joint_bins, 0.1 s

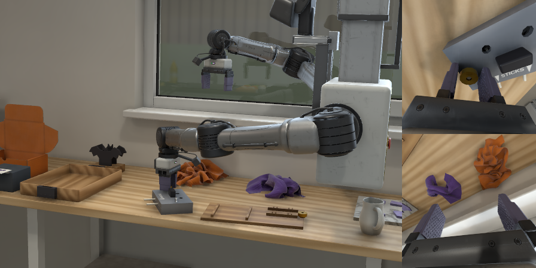R joints 124 52 -105 89 -70 102 -32, 528 -347 389, 1 0 -100, 93 -36 1, 94. L joints 79 -15 -91 33 -97 82 -135, 623 -114 55, 0 0 -100, 6 100 0, 37. Torso joints 425. Base. Camera -89 1671 577, 31 -93 -17, -95 -32 3

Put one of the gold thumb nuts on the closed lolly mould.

128 128 128 128 128 128 128 255 128 128 128 128 128 128 131 100 128 128 128 128
